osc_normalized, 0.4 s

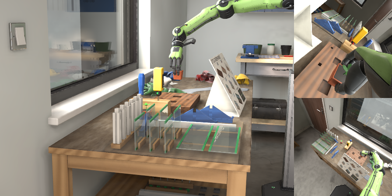R 203 -734 168, -1 0 -100, 100 -3 -1, 41, tips 15 18 124, 24 74 125, 6 74 125, -10 43 55. Base. Camera 2342 -364 451, -95 -24 -19, -25 97 0

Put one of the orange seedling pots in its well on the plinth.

[-0.001, -0.002, -0.252, 0.000, 0.000, 0.000, 0.45, 0.000, 0.000, 0.000, 0.000, 0.000, 0.000, 0.000, 0.000, 0.000, 0.000, 0.000, 0.000, 0.000, 0.000, 0.000]
